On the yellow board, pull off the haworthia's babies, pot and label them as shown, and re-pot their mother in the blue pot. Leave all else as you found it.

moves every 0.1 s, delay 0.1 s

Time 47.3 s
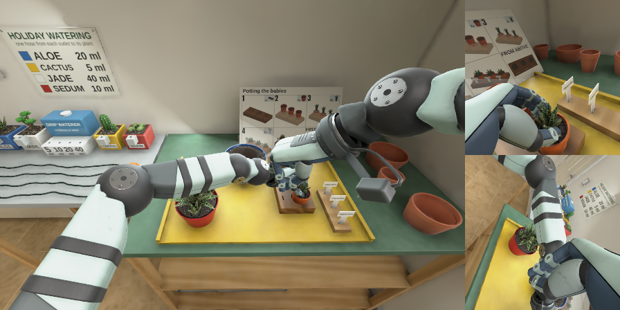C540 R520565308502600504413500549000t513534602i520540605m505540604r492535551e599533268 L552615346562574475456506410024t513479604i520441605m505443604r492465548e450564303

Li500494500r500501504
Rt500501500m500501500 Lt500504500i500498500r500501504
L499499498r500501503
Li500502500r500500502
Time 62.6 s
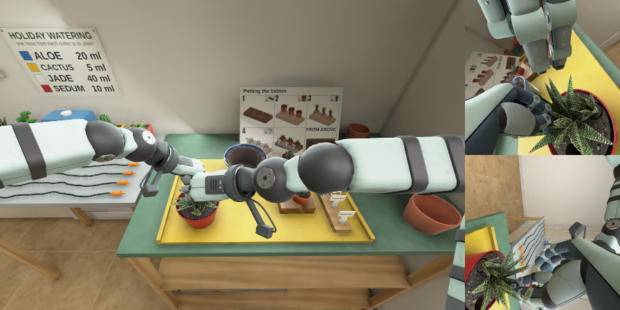C540 R478587319478576560403486482036t513515604i520563605m505563605r492534556e582536288 L472602336498600505407500463000t514458603i521456605m505467602r492464547e406531275

R492544490504496497500e484519521
R499533495e493521516
R501517498
hold
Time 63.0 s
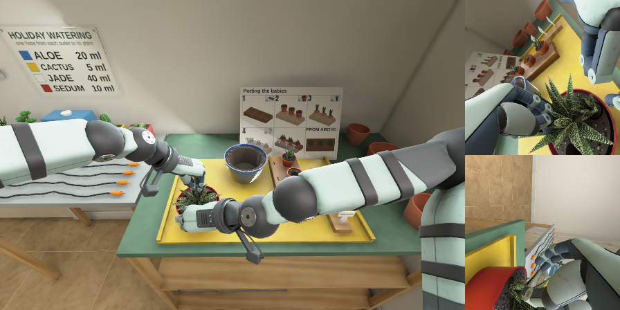C540 R475604315478574563403491476036t513515604i520563605m505563605r492534556e574542296 L472602336498600505407500463000t514458603i521456605m505467602r492464547e406531274

hold
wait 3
R501499500
hold
R501500500
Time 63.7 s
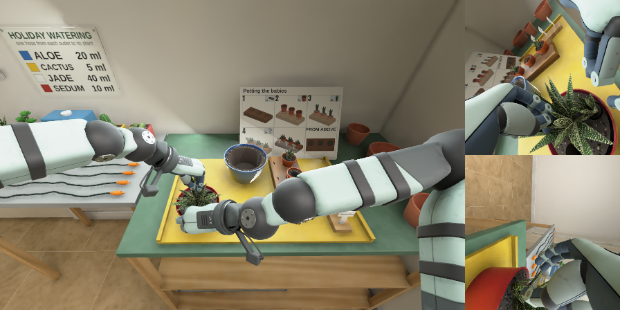C540 R475604315478574563403491476036t513515604i520563605m505563605r492534556e574543296 L472602336498600505407500463000t514458603i521456605m505467602r492464547e406531275

hold
hold
R499506508
R497512516
R497514517499500500500
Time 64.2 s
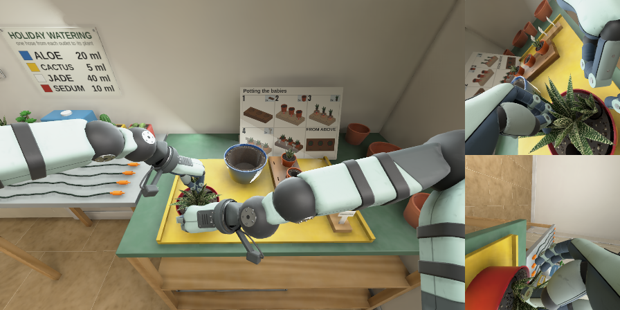C540 R475605317478574563403491476036t513515604i520563605m505563605r492534556e575544297 L472602336498600505407500463000t514458603i521456605m505467602r492464547e406531275

R497512514
R498511512
R499509510
R499505505
